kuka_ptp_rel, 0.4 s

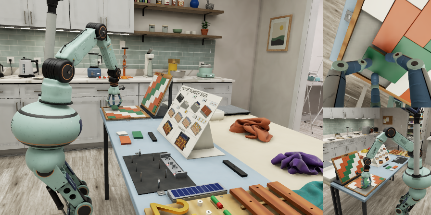R joints -45 43 97 1 28 140, 364 413 851, 3 15 -99, -11 -98 -15, 37, tips 0 -20 142, 29 10 146, -28 10 146. Torso joints 290. Base. Camera -56 -1372 1232, 41 89 -21, 91 -41 3

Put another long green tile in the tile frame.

PTP_REL {A1 0.22, A2 1.07, A3 -0.94, A4 0.69, A5 0.54, A6 -1.39}
GRIP(22.4)
